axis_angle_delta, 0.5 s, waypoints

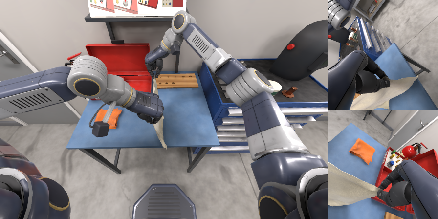R 593 45 1112, 0 0 -100, 6 100 0, 0, tips 14 41 124, 16 52 126, 6 45 63, -10 43 56, -22 42 51. L 341 41 1106, 18 0 -98, -1 100 -1, 0, tips 15 -42 126, 16 -54 126, 7 -45 63, -10 -43 56, -22 -42 51. Base. Head 0 52. Camera 110 0 1470, 61 0 -79, 0 -100 0

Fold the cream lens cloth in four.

right position: -0.1 0.5 3.9; gripper: 0.0; thumb: 0.3 1.1 -0.4; index: 0.2 -1.2 -0.5; middle: 0.0 -0.1 0.0; ring: 0.0 -0.1 0.0; little: 0.0 0.0 0.1
left position: 0.0 0.5 3.9; rotation: 0.91 0.41 -0.10 0.4; thumb: 0.1 -1.5 -0.5; index: 0.2 1.6 -0.6; middle: 0.0 0.0 0.0; ring: 0.0 0.0 0.0; little: 0.0 0.0 0.0
